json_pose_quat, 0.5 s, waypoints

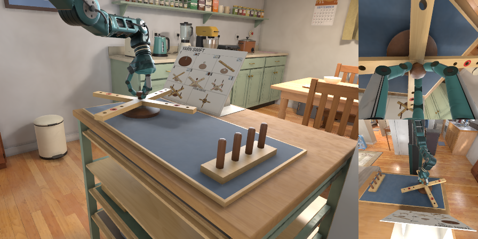R 554 180 96, 0 23 -97, 0 97 23, 30, tips 0 -24 152, 19 11 151, -20 12 152. Base. Camera 59 -661 332, 61 72 -34, 77 -63 4
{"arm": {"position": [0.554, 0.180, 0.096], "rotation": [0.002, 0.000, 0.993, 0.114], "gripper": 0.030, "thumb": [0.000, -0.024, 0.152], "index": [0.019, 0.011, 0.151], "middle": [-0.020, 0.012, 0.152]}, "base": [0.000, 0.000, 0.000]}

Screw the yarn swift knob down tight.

{"arm": {"position": [0.552, 0.180, 0.097], "rotation": [0.063, 0.558, 0.822, 0.094], "gripper": 0.015, "thumb": [0.000, -0.010, 0.146], "index": [0.005, 0.002, 0.144], "middle": [-0.002, 0.001, 0.143]}}
